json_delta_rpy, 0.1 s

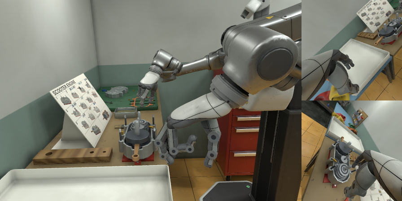R 562 33 938, 22 -5 -97, 48 87 7, 44, tips 12 8 133, 17 91 133, 7 47 80, -11 43 71. L 459 599 1002, 0 0 -100, -97 25 0, 58, tips 13 -14 134, 26 -88 135, 7 -88 135, -11 -44 71. Base. Camera 527 974 1243, 1 -96 -30, -100 0 -4

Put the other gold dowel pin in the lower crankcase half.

{"right": {"position": {"x": 10.6, "y": -20.0, "z": 0.6}, "rotation": {"roll": 0.9, "pitch": 0.8, "yaw": -3.3}, "grip": 0.31, "thumb": {"thumb_x": 0.6, "thumb_y": 3.2, "thumb_z": -3.2}, "index": {"index_x": 0.1, "index_y": -3.5, "index_z": -2.2}}, "left": {"grip": 0.57}}
